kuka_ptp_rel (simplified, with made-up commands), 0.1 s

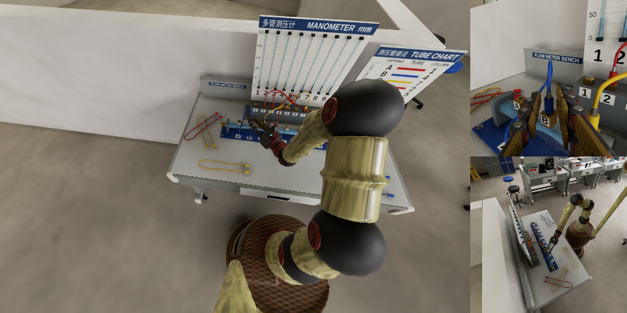R joints 0 10 36 120 144 72 7, 626 155 116, 82 56 -13, 57 -82 2, 23. Torso joints 72. Base. Camera 43 198 746, 49 5 -87, 10 -100 0

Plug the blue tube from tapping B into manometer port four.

PTP_REL {A1 0.99, A2 -2.23, A3 -0.60, A4 1.87, A5 -1.21, A6 -0.61, A7 0.82}
